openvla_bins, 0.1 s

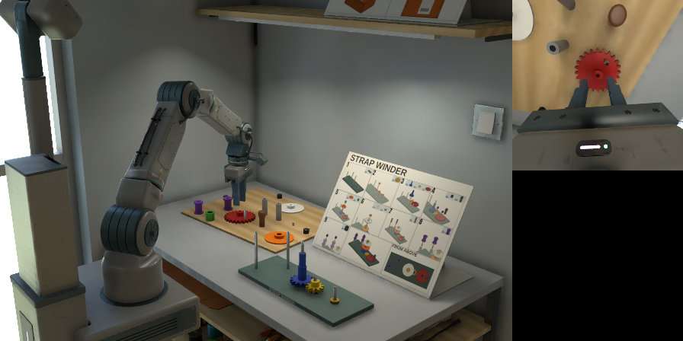R -54 94 2083, 1 95 30, -40 28 -87, 34. Base. Camera 793, -1 -95 -30

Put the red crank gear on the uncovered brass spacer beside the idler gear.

129 136 130 128 128 128 79 128 128 128
